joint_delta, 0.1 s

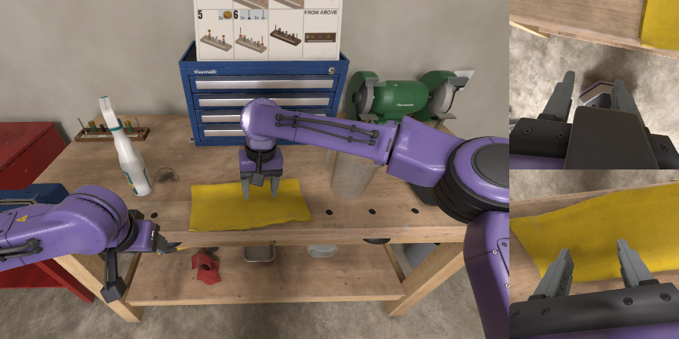R joints 112 13 73 77 -37 -100 84, 543 -13 964, 3 0 -100, -10 99 0, 60. L joints 140 71 49 142 -68 -90 96, 399 228 943, 34 1 -94, 2 -100 0, 52. Torso joints 682. Base. Head 0 42. Camera 134 0 1405, 74 0 -67, 0 -100 0

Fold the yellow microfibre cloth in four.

R453418493379504500460500 L500500500500501500500500 B500500500 E500501
